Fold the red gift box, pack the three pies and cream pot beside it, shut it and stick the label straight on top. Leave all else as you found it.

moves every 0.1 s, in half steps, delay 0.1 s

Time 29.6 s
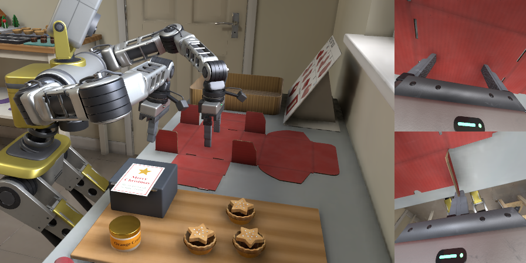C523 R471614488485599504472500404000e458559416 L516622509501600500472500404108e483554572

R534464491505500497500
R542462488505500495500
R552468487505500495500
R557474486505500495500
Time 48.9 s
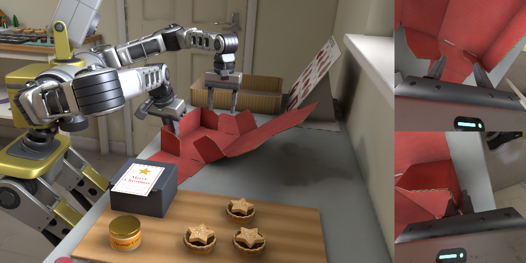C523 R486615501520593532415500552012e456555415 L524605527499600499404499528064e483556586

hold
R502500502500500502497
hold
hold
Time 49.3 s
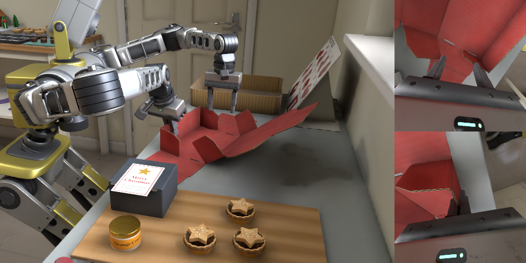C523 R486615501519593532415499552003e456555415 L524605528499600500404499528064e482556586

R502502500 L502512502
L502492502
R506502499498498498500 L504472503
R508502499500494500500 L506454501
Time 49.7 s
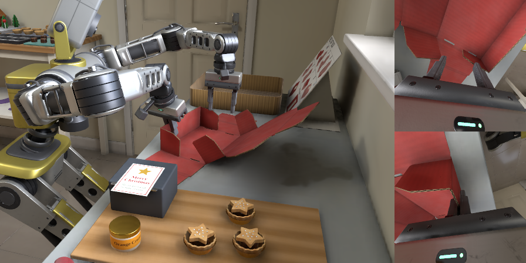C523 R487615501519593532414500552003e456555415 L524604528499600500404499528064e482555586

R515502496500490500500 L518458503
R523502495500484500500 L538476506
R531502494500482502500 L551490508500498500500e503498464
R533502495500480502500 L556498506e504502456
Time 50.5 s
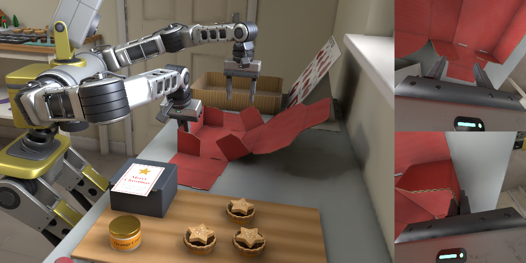C523 R497615500512593536405500531003e458560416 L542596530500600500404500527064e483556568

R508502499500494502500 L532502505
R506502501500496502500 L523500505
R506502499500496500500 L512500502e484520419
Le487516450
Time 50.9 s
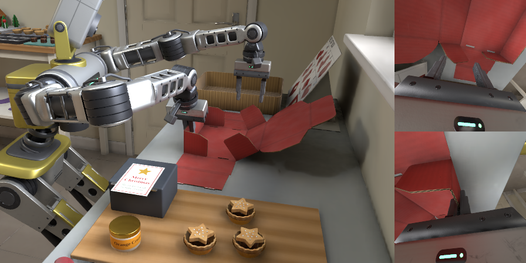C523 R499615499510593536404500527003e459561416 L548596531499600500403500526064e481560552

hold
hold
hold
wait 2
L500500502
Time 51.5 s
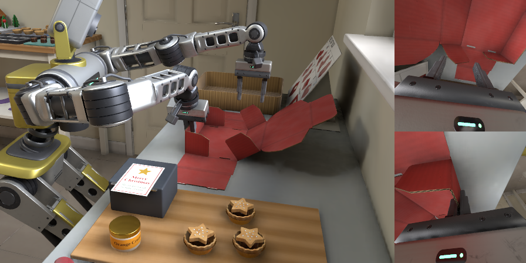C523 R500615499510593536403501526003e459561416 L548596531500600500403500526064e481561550

hold
hold
L510506499501500496500e508488542
L512514500499500492500e516472585
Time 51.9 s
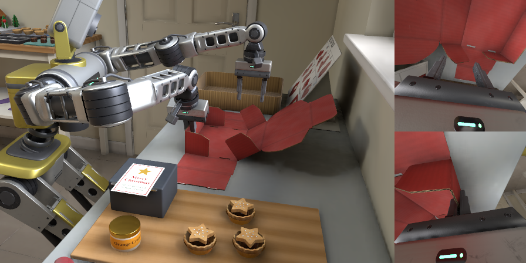C523 R500615499510593536403501526003e459561416 L548596531500600500403500526064e482560552

R500502502500500502500 L510514499497500490500
L506520499497500492500
L507522497497500493500
L500530500497500495500
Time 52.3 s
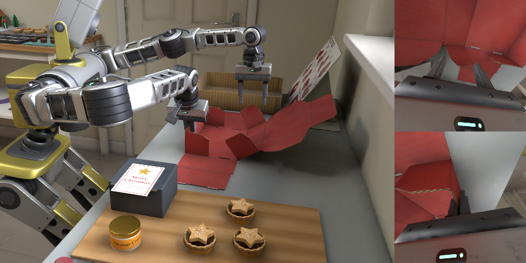C523 R500615499510593536403500526003e459561416 L550600531507600499404507526064e483557565

L494528501498500498500
L487514504
L477498503502500502500
L467488503501500504500
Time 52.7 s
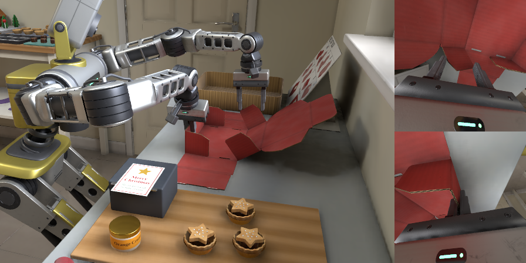C523 R500615499510593536403500526003e459561416 L548604531508600498404509526064e484556572

L459488502501500506500
L457492504503500508500e492480527
L457498502503500508500e493482521
L457502502503500508500e493488523
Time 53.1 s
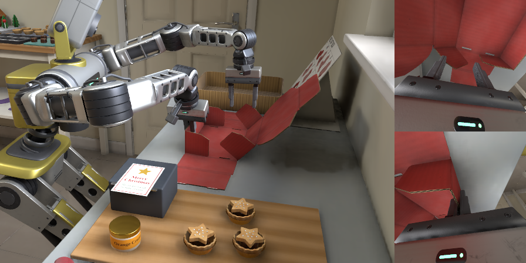C523 R500615499510593536403500526003e459561416 L540602532504600500403504526064e482551578

L457508502501500508500e494494527
L460514500e494494529
L467518503
L475522504
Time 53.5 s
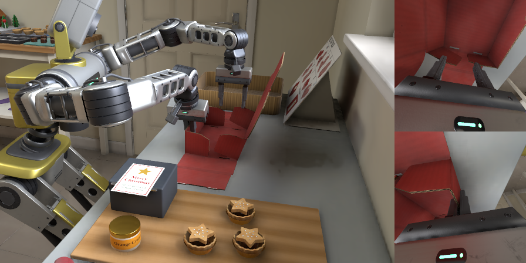C523 R500615499510593536403500526003e459561416 L531603532501600500403501526064e480550585

L485522504
L496518501
L502516500
hold
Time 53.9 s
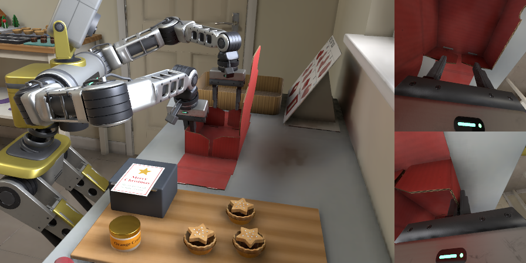C523 R500615499510593536403501526003e459561416 L528604533501600500403501526063e480550587

hold
L502516498489500504500
L501514496479500507500
L501516492476500509500
L500516488480502509500
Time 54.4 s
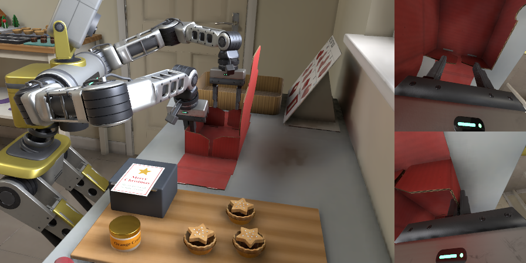C523 R500615499510593536403501526003e459561416 L528604532499599488403502525063e480552591

L500516488
L499518490
L501522492500500502500
L503526496
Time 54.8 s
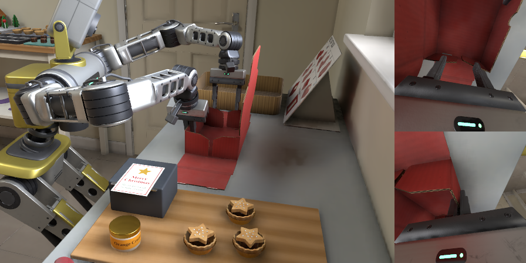C523 R500615499510593536403501526003e459561416 L527604530497599484403502526063e480553592

L504528499
hold
hold
R500502500500500502511
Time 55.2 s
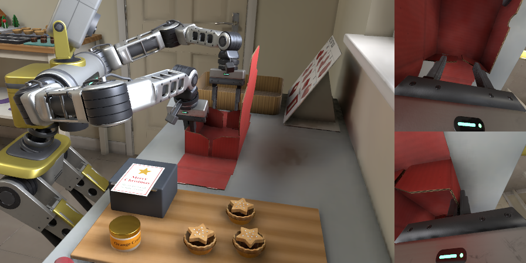C523 R500615499510593536403500526003e459561416 L527604530497599483403502526063e480553592

hold
hold
R504500499
R504484499
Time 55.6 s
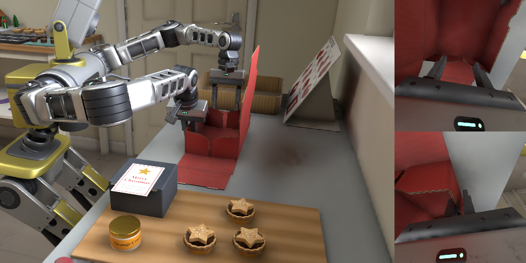C523 R499615499510593536403500526014e459561416 L527604530497599483403502526063e480553592

R503442496
R502416486498494498500
R505424466493478495500
R506450446489464492500
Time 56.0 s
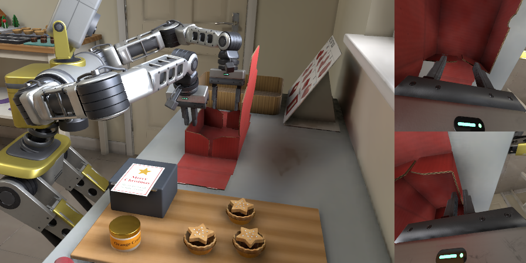C523 R499601496509593535402503519014e457556416 L527604530498599483403502526063e480553592

R508476432486454488500
R509494425484448487500
R510500421482446487500
R510500421483444489500e477506476
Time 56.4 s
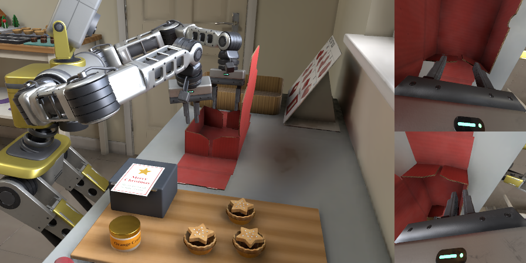C523 R501597480507596527402512482014e452558410 L527604530497599483403502526063e480553592

R509502423483444491500e479502481
R509502423483442491500
R509502423483442491500
R509504423485442494500
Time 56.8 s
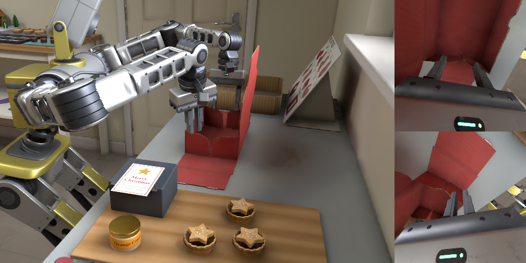C523 R502597463504598518420514442014e448559406 L527604530497599483403502526063e480553592

R509506423484442496500
R508506420484442498500
R507506422486442498500
R509518426488446500500
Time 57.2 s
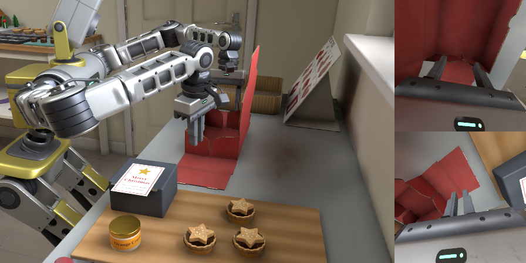C523 R503598446501600508451508413014e445562403 L527604530497599483403502526063e480553592

R509540437488456500500
R509562451492468501500e490518488
R508578473496482499500e490522488
R506572489
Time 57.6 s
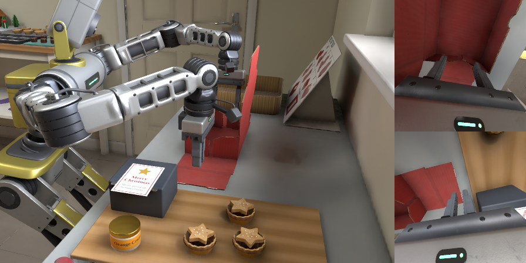C523 R504609436500600503474503403014e442566400 L527604530497599483403502526063e480553592

R505540497
hold
hold
R502502500500500502486
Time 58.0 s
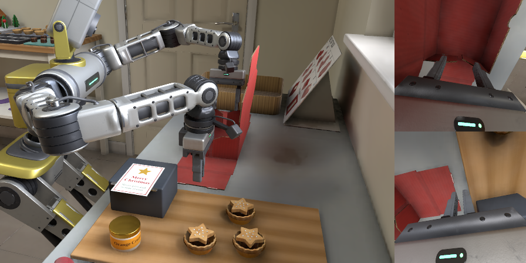C523 R505614436501600503474503403014e442568400 L527604530497599483403502526063e480553592

hold
R502504500
R502520500
R504540503
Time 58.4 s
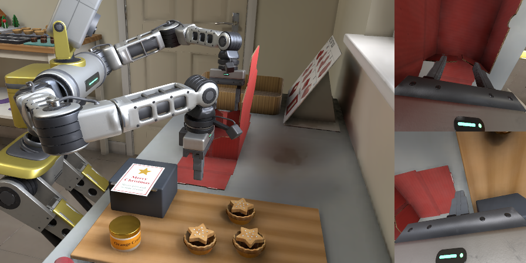C523 R505616436500600502475502403000e442568400 L527604530497599483403502526063e480553592

R504544503
R504534503
R503520505
R504508511
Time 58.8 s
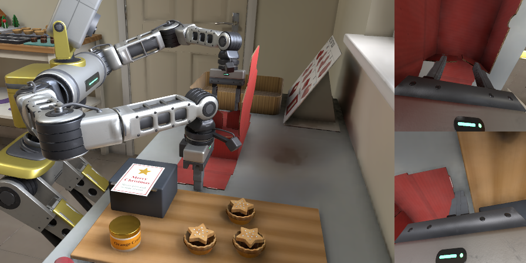C523 R505622436500600502474502403000e442571400 L527604530497599483403502526063e480553592

R506504513
hold
R505496507
R505486509
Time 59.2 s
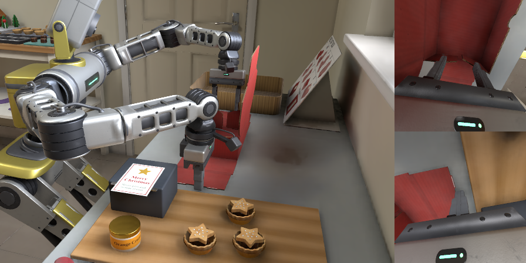C523 R505622437500600502474501403000e443570400 L527604530497599483403502526063e480553592

R506472511
R508460515504500499500
R510452526511500496500
R511450534519500495500
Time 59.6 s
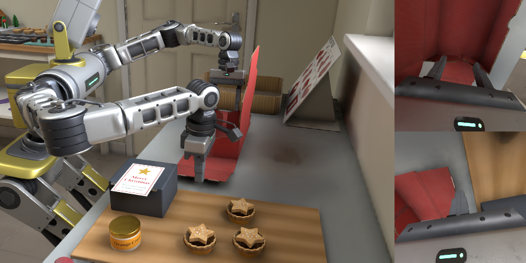C523 R506615439501600504474504404000e444568401 L527604530498599483403502526063e480553592

R514460542527498492500
R515476547532498490500
R515494551529500494500e496502497
R517508551521500497500
